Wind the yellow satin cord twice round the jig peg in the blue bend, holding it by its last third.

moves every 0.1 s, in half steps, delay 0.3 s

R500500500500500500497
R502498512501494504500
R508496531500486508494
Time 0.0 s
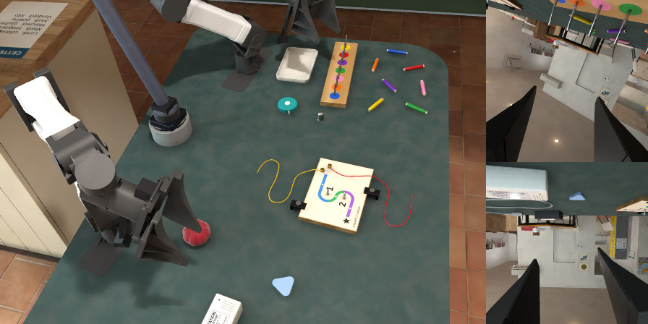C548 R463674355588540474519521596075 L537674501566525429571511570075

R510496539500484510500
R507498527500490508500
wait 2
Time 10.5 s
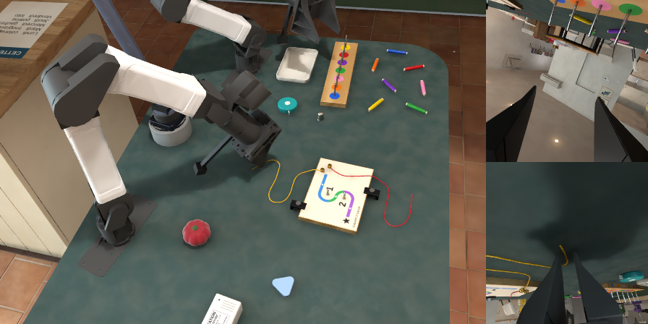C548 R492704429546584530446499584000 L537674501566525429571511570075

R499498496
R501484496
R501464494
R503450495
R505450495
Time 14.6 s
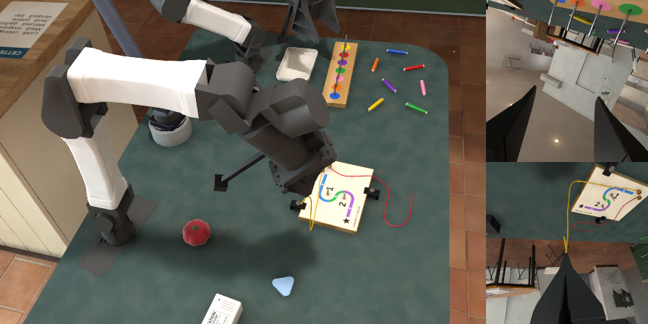C548 R514661370558581510482500598000 L537674501566525429571511570075

hold
hold
R502502500
R509518494
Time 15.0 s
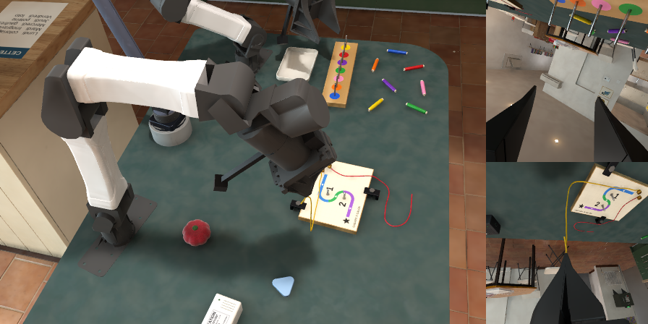C548 R514661370558581510482500598000 L537674501566525429571511570075

R520538488
R532568486
R542590486
R551600502
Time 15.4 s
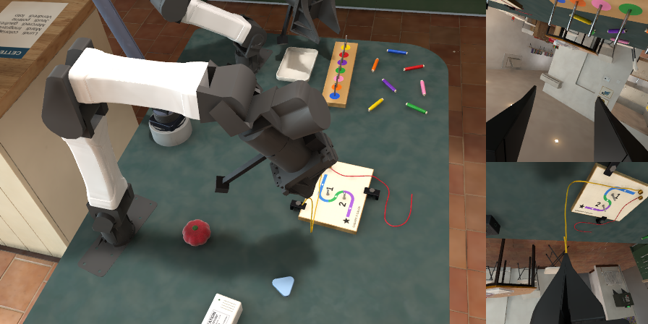C548 R515664369558581510482500598000 L537674501566525429571511570075

R558598523
R553580553
R542560581
R527540605
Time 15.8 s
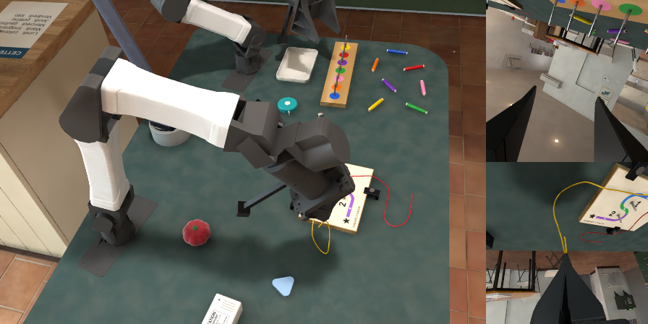C548 R525681369558581510482500598000 L537674501566525429571511570075

R513528618
R512516622
R520504620
R531484616
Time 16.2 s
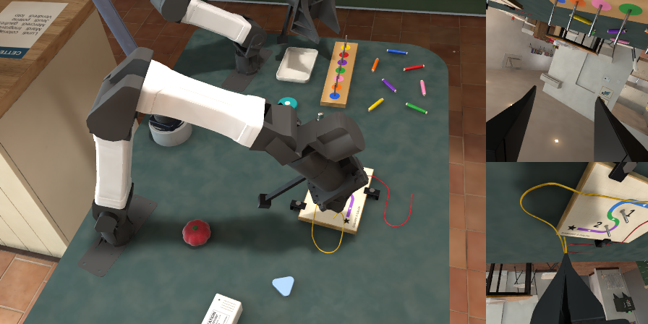C548 R531690387558581510482500598000 L537674501566525429571511570075

R536464609
R532446600
R524434589
R514422581
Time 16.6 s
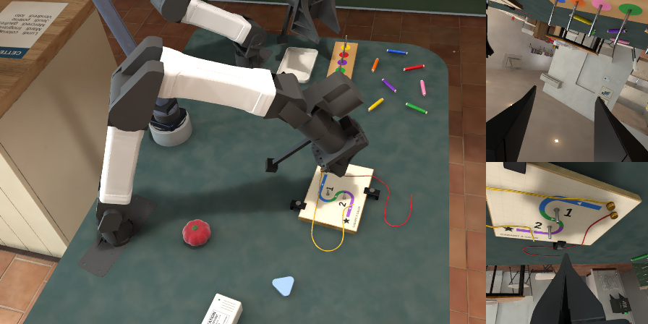C548 R536687408558581510482500598000 L537674501566525429571511570075

R501414569
R476418545
R449430518
R427450482
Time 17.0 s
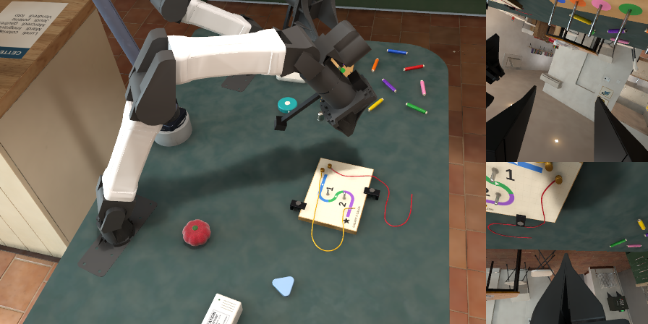C548 R540673424558581511482500598000 L537674501566525429571511570075

R417462451
R420480426
R432498411
R448510400
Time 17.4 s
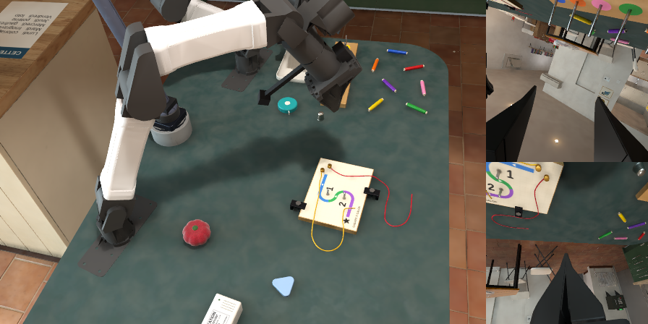C548 R528662422558581510482500598000 L537674501566525429571511570075

R459518394
R466526390
R469532386
R474538387
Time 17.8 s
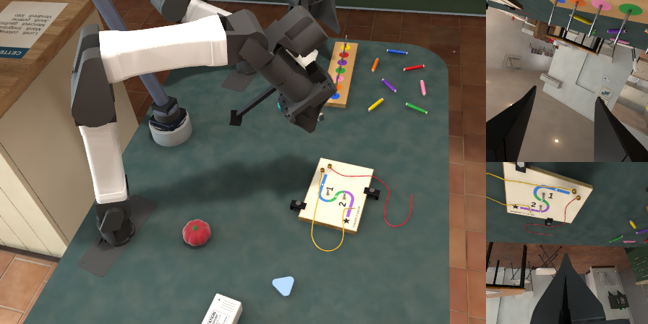C548 R517663405558581510482501598000 L537674501566525429571511570075

R482544389502500500500
R496548399
R511550412
R534556442
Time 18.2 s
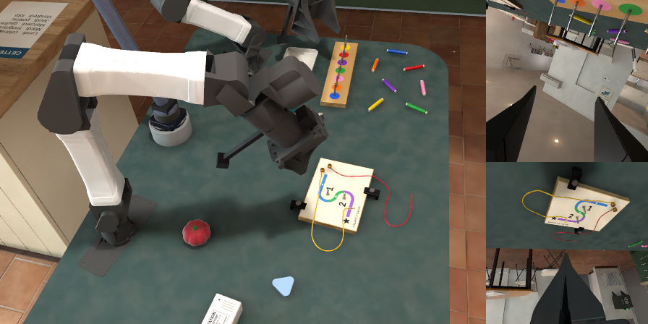C548 R512670384558581510482500598000 L537674501566525429571511570075

R555560477
R569560519
R571556549
R560548580
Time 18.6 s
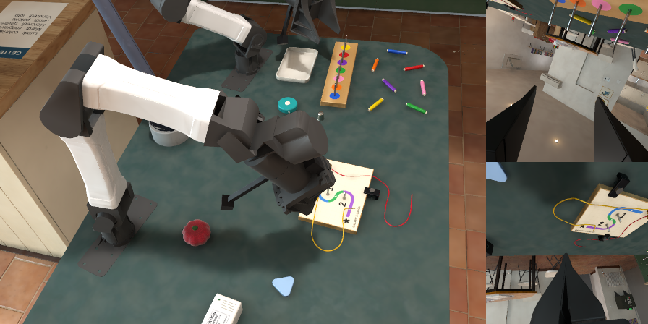C548 R518680372558581511482500598000 L537674501566525429571511570075

R546536599
R534522613
R529510615
R529494615
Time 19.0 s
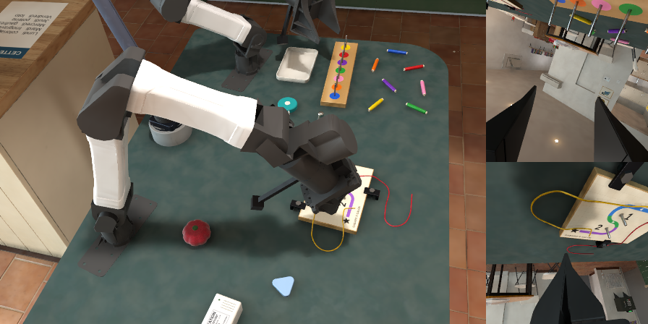C548 R529689385558581511482500598000 L537674501566525429571511570075

R532480612
R525466605
R508456594
R481450569
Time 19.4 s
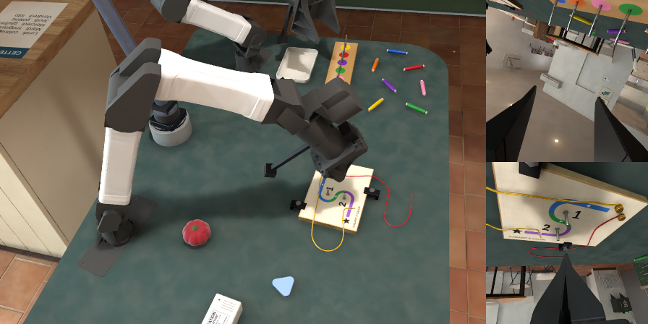C548 R535689406558581511482500598000 L537674501566525429571511570075

R455452539
R433464499
R422474466
R426492435498504502500
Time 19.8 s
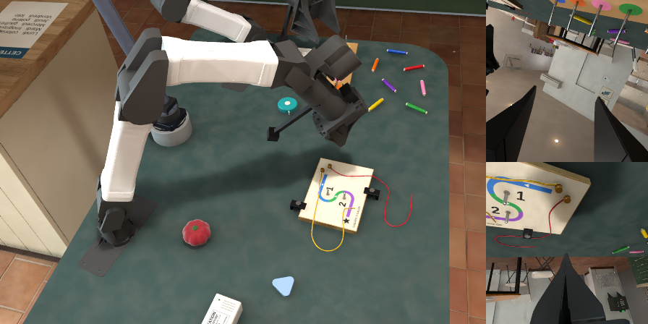C548 R533680419558581511482500598000 L537674501566525429571511570075

R436508413498506502500
R450524402498508502500
R462536397501508504500
R467544394501508504500
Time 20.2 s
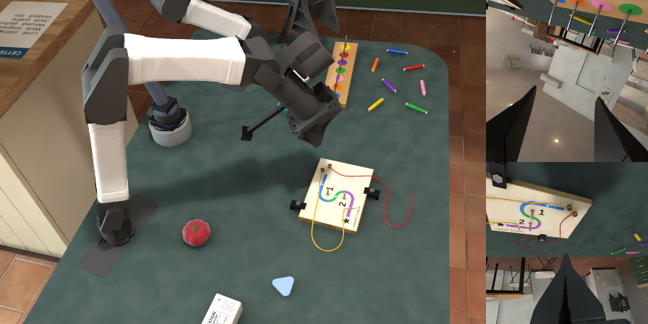C548 R520678409557582509484500599000 L537674501566525429571511570075

R469548394501508504500
R470552400501508504500
R475554413501508504500
R478550429498508502500
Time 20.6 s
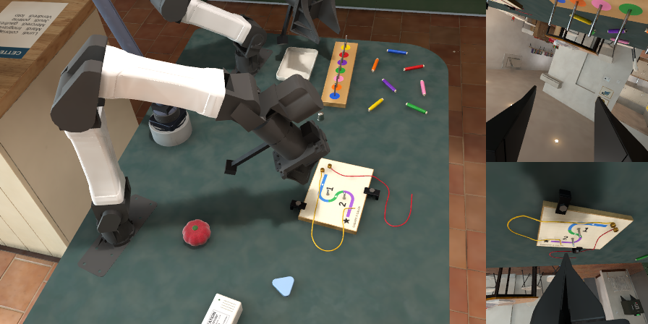C548 R513685390556583506490500599000 L537674501566525429571511570075

R483544442498508502500
R481540453501508504500
R480538459501508504500
R479536465501506504500
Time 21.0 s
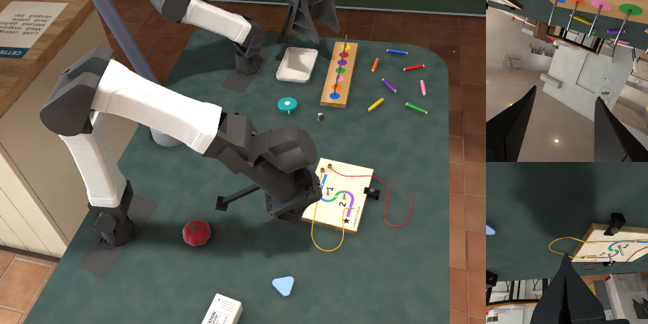C548 R509695376554584502495500600000 L537674501566525429571511570075

R482532471499506504500
R488520482
R496508491500502500500
hold
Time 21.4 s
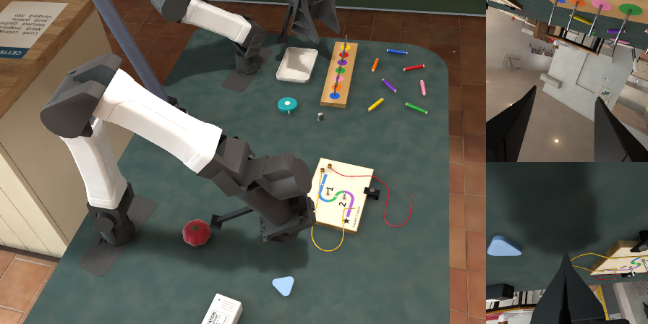C548 R505701369552586500500500600000 L537674501566525429571511570075

hold
R506486501500500500510
R514468508500498500509
R530452519
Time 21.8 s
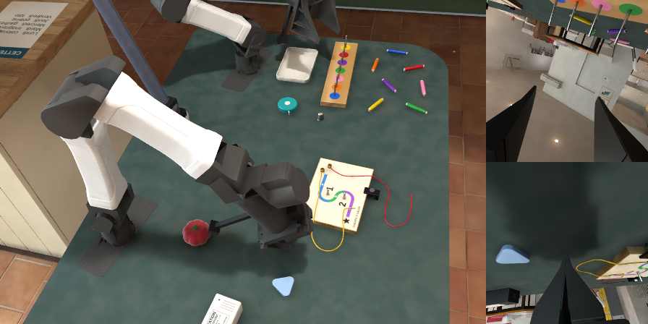C548 R504702368552586499501500600000 L537674501566525429571511570075

R545444534500498498507
R563446549
R575456561500498498506
R581476570
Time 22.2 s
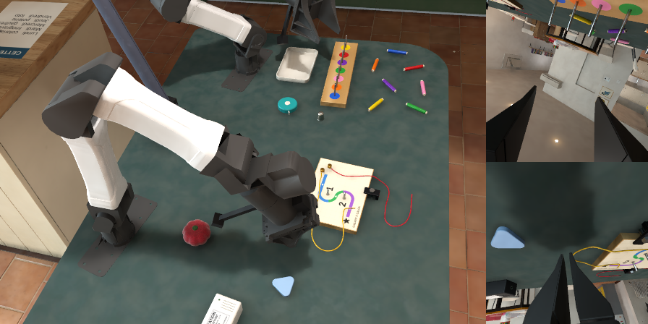C548 R509695371552585500500500600014 L537674501566525429571511570075

R581496570500498500500
R573518561
R565532550
R548540535
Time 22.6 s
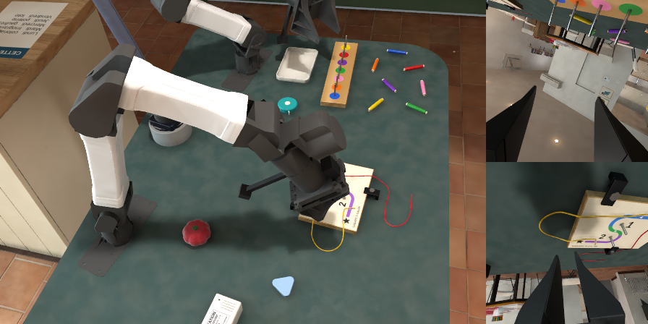C548 R524689382553585500499500600020 L537674501566525429571511570075

R533536522
R518522511
R509510504
hold
